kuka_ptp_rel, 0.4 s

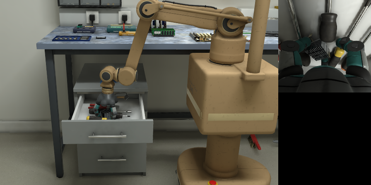R joints 14 83 163 0 87 -82, 584 -135 29, 5 -2 -100, 37 93 0, 69, tips 0 -48 120, 37 21 119, -38 22 120. Torso joints 18. Camera 491 1389 709, -4 -94 -35, -100 4 1

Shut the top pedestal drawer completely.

PTP_REL {A1 0.00, A2 -2.53, A3 -0.40, A4 0.00, A5 -0.01, A6 0.00}
GRIP(66.2)
SET_thumb({thumb_x 0.0, thumb_y 3.6, thumb_z 0.0})
